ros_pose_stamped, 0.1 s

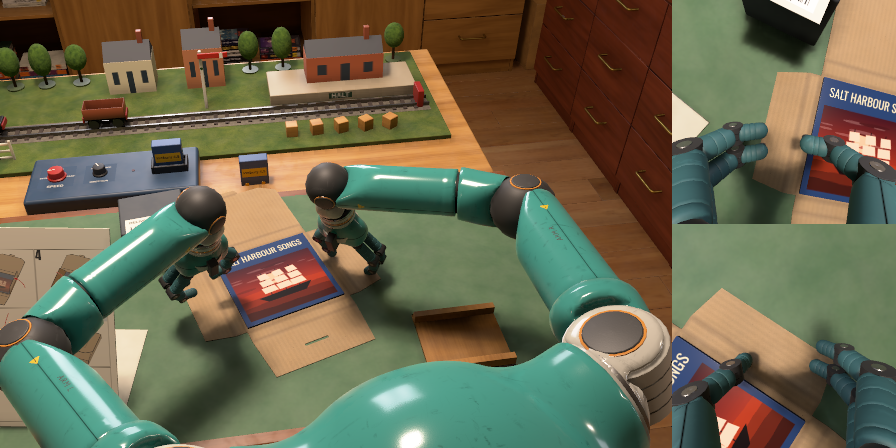R 623 -149 22, 21 -27 -94, -74 -67 2, 66, tips 0 -44 145, 12 43 146, -12 36 146. L 619 129 57, 35 4 -94, 28 -96 6, 31, tips 0 24 130, 12 -24 131, -12 -23 131. Base. Camera -270 212 920, 72 -26 -65, -35 -94 0
right_pose: {position: {x: 0.6234, y: -0.1493, z: 0.0218}, orientation: {x: 0.900, y: -0.400, z: 0.155, w: 0.081}}
right_gripper: {position: 0.0659}
right_thumb: {thumb_x: 0.0000, thumb_y: -0.0438, thumb_z: 0.1454}
right_index: {index_x: 0.0115, index_y: 0.0426, index_z: 0.1464}
right_middle: {middle_x: -0.0115, middle_y: 0.0358, middle_z: 0.1461}
left_pose: {position: {x: 0.6191, y: 0.1287, z: 0.0574}, orientation: {x: 0.973, y: 0.143, z: 0.179, w: 0.007}}
left_gripper: {position: 0.0307}
left_thumb: {thumb_x: 0.0000, thumb_y: 0.0243, thumb_z: 0.1298}
left_index: {index_x: 0.0115, index_y: -0.0236, index_z: 0.1309}
left_middle: {middle_x: -0.0115, middle_y: -0.0233, middle_z: 0.1306}
base: {forward: 0.0000, left: 0.0000, turn_left: 0.000}

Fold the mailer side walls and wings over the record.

right_pose: {position: {x: 0.5966, y: -0.1553, z: 0.0148}, orientation: {x: 0.888, y: -0.427, z: 0.149, w: 0.083}}
right_gripper: {position: 0.0712}
right_thumb: {thumb_x: 0.0000, thumb_y: -0.0441, thumb_z: 0.1454}
right_index: {index_x: 0.0115, index_y: 0.0430, index_z: 0.1464}
right_middle: {middle_x: -0.0115, middle_y: 0.0468, middle_z: 0.1471}
left_pose: {position: {x: 0.6195, y: 0.1284, z: 0.0575}, orientation: {x: 0.973, y: 0.143, z: 0.179, w: 0.006}}
left_gripper: {position: 0.0311}
left_thumb: {thumb_x: 0.0000, thumb_y: 0.0247, thumb_z: 0.1300}
left_index: {index_x: 0.0115, index_y: -0.0236, index_z: 0.1312}
left_middle: {middle_x: -0.0115, middle_y: -0.0235, middle_z: 0.1314}
